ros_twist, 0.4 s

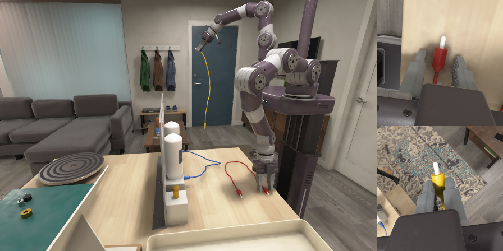R 398 -464 632, 56 -35 -75, -53 -85 0, 15. L 228 308 18, 0 23 -97, 100 -2 0, 38. Base. Camera 632 938 540, -10 -94 -33, -99 11 -1

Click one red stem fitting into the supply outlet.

right_twist: {linear: {x: 0.000, y: 0.000, z: 0.000}, angular: {x: 0.00, y: 0.00, z: 0.00}}
right_gripper: {position: 0.000}
left_twist: {linear: {x: -0.001, y: 0.001, z: 0.000}, angular: {x: 0.00, y: 0.00, z: 0.00}}
left_gripper: {position: 0.000}
cmd_vel: {linear: {x: 0.000, y: 0.000}, angular: {z: 0.000}}
